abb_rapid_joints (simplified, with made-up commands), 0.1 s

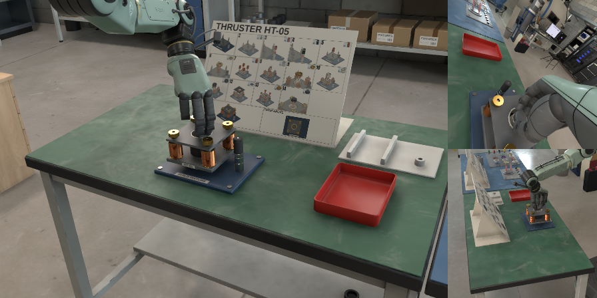R joints -25 45 30 -21 -106 145, 609 153 109, 0 0 -100, -51 -86 0, 20, tips 19 38 148, 31 76 149, 8 77 150, -13 51 67. Torso joints 824. Base. Camera -22 -589 565, 60 64 -47, 71 -70 -5
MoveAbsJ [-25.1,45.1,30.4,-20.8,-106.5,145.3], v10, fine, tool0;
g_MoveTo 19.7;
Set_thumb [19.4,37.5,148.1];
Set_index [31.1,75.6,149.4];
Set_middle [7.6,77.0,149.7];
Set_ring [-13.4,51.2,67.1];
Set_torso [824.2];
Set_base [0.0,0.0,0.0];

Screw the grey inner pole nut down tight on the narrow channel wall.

MoveAbsJ [-25.3,44.4,31.8,-21.1,-107.0,144.7], v60, fine, tool0;
g_MoveTo 6.6;
Set_thumb [19.4,36.5,148.1];
Set_index [31.1,76.6,149.4];
Set_middle [7.6,78.0,149.7];
Set_base [-0.1,0.0,0.0];
